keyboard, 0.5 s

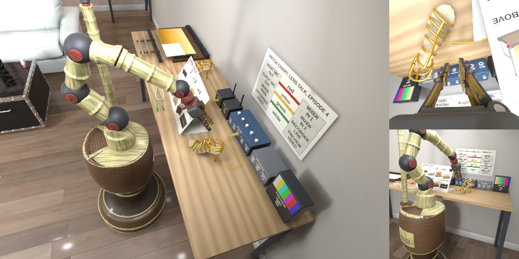R 141 839 769, 55 83 1, 1 -2 100, 26. Base. Camera 1854, 6 75 66, 100 -8 0

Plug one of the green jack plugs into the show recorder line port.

> a129 r11 w30 i16 e16 l4
